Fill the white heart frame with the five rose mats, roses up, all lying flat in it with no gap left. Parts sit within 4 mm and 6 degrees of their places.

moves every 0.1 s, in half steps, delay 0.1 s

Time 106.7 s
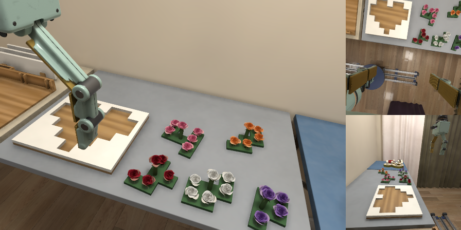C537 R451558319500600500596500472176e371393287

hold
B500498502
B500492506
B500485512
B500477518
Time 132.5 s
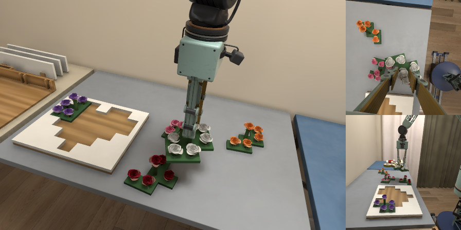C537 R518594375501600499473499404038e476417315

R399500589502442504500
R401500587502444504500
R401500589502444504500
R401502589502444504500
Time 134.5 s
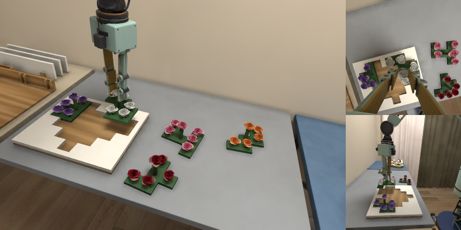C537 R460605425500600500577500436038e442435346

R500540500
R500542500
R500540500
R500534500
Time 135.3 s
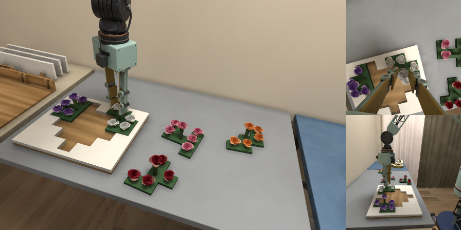C537 R460620425500600500577500436038e443444352

hold
R500502500
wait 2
R500500500500500500520
hold
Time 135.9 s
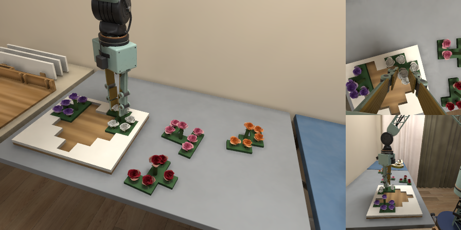C537 R460621425500600500577500436038e443445353

hold
hold
hold
hold
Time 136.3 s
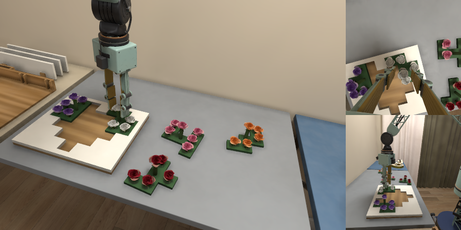C537 R460621425500600500577500436058e443445353

R500498500
R500488500
R500472500
R502448500
R504432500
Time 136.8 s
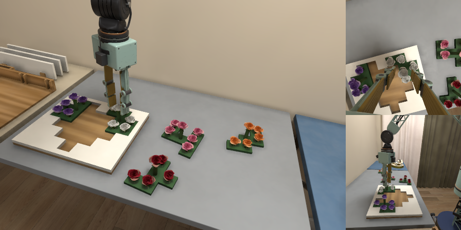C537 R460616425500600500577500436058e443443351

R518446498
R536472496500498500500
R566494495
R591498490498496500500
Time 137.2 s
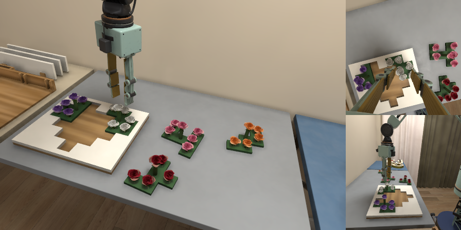C537 R466607425500600501578500437058e444436346

R612502490
R622502489500496500500
R625498487
R626500489502496498500
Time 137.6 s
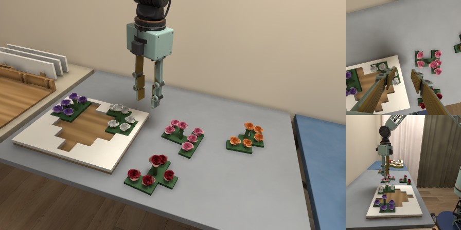C537 R490606423499600500579501439058e458439344

R626502489500496498500
R626502489500496498500
R626502489500496496500
R625502487502496496500
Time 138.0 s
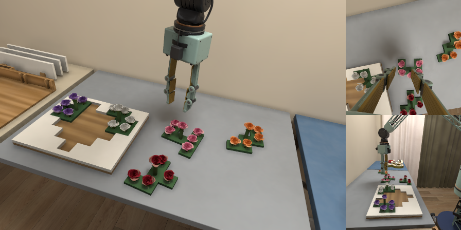C537 R514606421498600500581501441058e475445341

R626500489502496496500
R626500489
R628502491502496496500
R626502489502496496500
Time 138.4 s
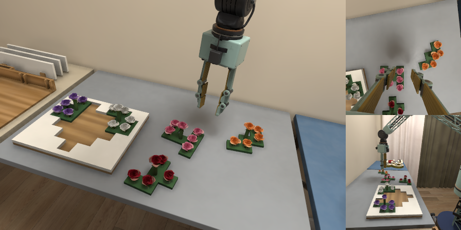C537 R541606418498600499582501443058e490453338

R624500489502496496500
R618502490
R602502491502498496500
R576504494502498496500
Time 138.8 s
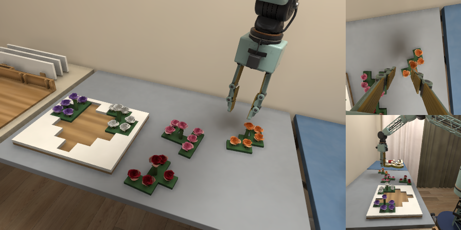C537 R571606415498600500584501446058e505466335

R546506497
R522508500
R508516501
R502518502
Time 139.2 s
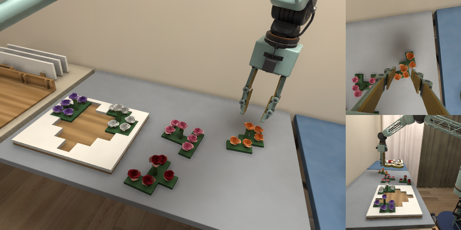C537 R580608415499600500585501447058e511473334

R498512500
R498502500
hold
hold
